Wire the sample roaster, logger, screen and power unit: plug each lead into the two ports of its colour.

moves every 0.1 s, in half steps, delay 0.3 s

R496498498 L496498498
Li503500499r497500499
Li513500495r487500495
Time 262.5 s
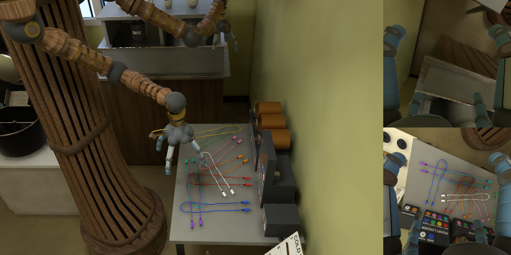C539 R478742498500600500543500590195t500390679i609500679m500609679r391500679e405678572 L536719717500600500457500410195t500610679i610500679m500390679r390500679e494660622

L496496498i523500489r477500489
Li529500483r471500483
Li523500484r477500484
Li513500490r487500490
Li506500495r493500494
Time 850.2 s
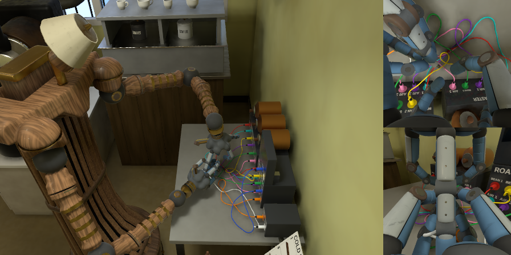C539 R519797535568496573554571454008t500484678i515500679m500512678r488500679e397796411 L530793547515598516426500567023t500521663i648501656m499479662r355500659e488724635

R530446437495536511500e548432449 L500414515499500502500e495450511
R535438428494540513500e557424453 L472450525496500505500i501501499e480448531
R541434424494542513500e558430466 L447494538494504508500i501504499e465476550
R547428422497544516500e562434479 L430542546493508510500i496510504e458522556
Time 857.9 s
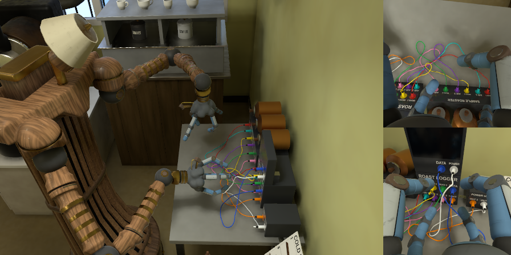C539 R525776494597518517500570428076t500452679i548500679m500548679r452500679e408772391 L506766573500600500426500567059t500539671i644500659m500460671r356500659e463708667

R462520497499494502500e467500486
R483510499e483504495
hold
hold
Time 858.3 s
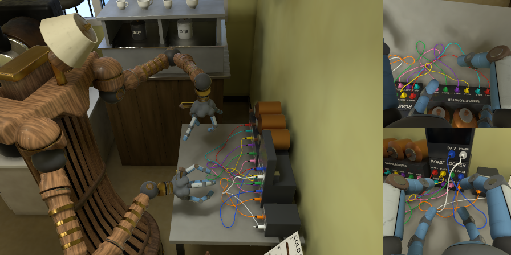C539 R508784493594518529509570429076t500452679i548500679m500548679r452500679e391772382 L506766573500600500426500567059t500539671i644500659m500460671r356500659e463708667

R496498498
hold
hold
hold
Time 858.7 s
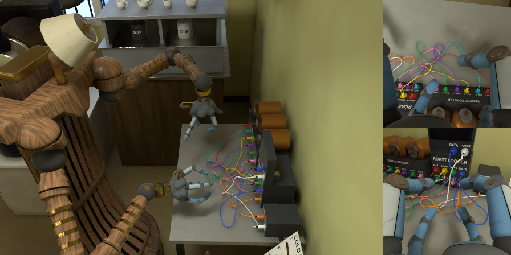C539 R506786493594518530509570429076t500452679i548500679m500548679r452500679e389773381 L506766573500600500426500567059t500539671i644500659m500460671r356500659e463708667

R497500497
hold
hold
hold
hold
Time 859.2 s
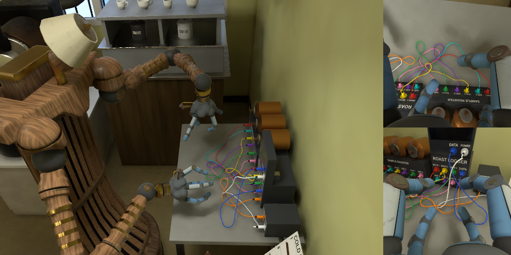C539 R506786493594518530509570429076t500452679i548500679m500548679r452500679e389773381 L506766573500600500426500567059t500539671i644500659m500460671r356500659e463708667

hold
hold
hold
hold
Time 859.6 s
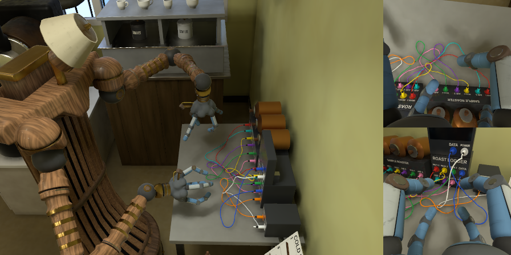C539 R506786493594518530509570429076t500452679i548500679m500548679r452500679e389773381 L506766573500600500426500567059t500539671i644500659m500460671r356500659e463708667

hold
hold
hold
hold
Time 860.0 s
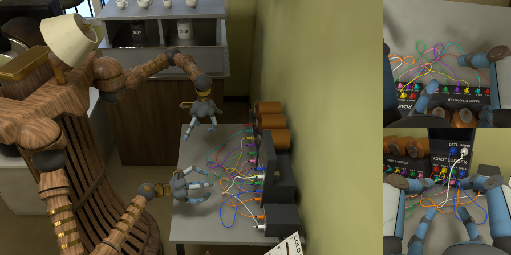C539 R506786493594518530509570429076t500452679i548500679m500548679r452500679e389773381 L506766573500600500426500567059t500539671i644500659m500460671r356500659e463708667

done
